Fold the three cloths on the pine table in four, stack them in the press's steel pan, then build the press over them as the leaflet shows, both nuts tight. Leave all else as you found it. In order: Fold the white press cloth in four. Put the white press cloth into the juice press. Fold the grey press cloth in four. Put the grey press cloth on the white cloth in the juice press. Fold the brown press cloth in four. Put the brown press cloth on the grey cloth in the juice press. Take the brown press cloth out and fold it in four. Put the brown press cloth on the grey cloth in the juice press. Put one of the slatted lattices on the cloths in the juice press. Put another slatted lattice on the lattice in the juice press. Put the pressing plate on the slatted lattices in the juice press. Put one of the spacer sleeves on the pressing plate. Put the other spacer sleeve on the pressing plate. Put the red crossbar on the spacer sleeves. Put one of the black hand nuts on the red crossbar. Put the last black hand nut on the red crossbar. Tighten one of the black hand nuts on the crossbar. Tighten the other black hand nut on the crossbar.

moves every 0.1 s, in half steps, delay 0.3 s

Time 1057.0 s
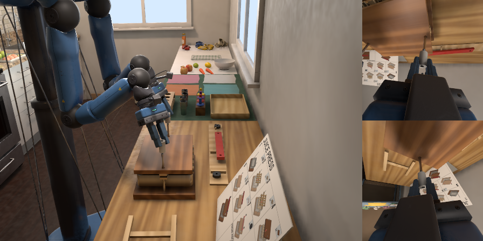C523 R481624488532587462576500565020e396612531 L484624550546587480540500592020e416610619

R499504501 L497504500
R499510501 L497510500
R500516500 L499516501
R500520500 L500520500
R500524500 L500526500
R500528500 L500528500
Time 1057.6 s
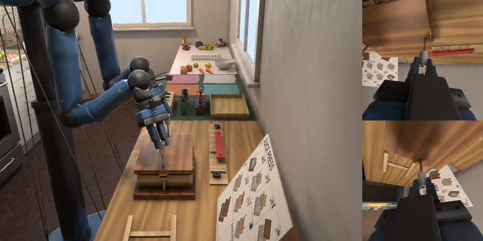C523 R481627488532587462576500565020e394612531 L483626550546587480540500592020e415610620

R497530500 L499528501
R497530500 L500530500
R500528500 L500530500
R500526500 L499526501
R500520500 L500520500
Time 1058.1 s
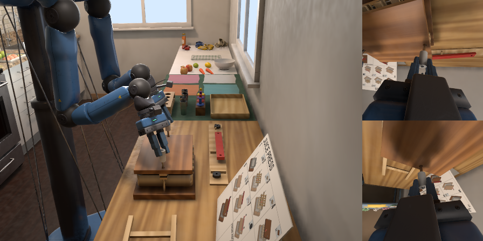C523 R481634488532587462576500565020e391612532 L483633550546587480540500592020e414611622

R500512500 L500512500
R500506500 L500506500
R500504500 L500504500
hold
L499502501
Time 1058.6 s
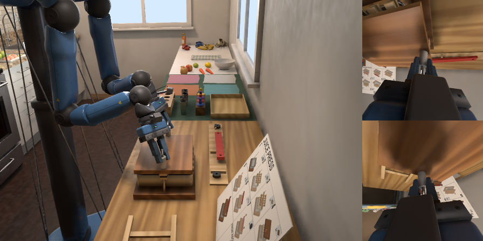C523 R481639488532587462576500565020e389612533 L484639550546587480540500592020e413611624

R499500501
hold
hold
hold
R500500500500498500516 L500498500500500500516
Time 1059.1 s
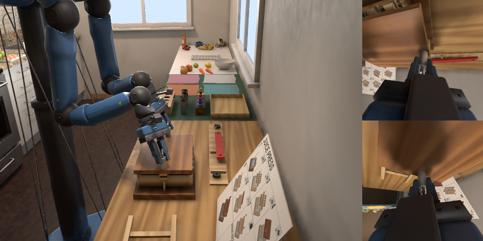C523 R481640488532587462576500565020e389612533 L483640550546587480540500592020e412611624

hold
hold
hold
hold
hold
hold
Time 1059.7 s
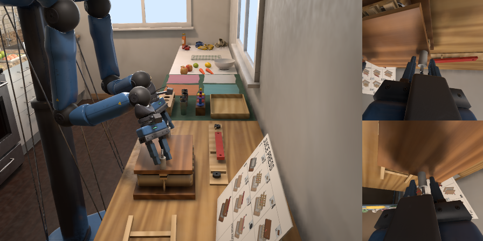C523 R481640488533587462576500565036e388612533 L483640550546587480540500592036e413611624

hold
R499486501 L497488500
R497472503 L496472499
R497462503 L497460500
R497456503 L496456501
R499456501 L497456503
R499460501500502500500 L499460501500498500500
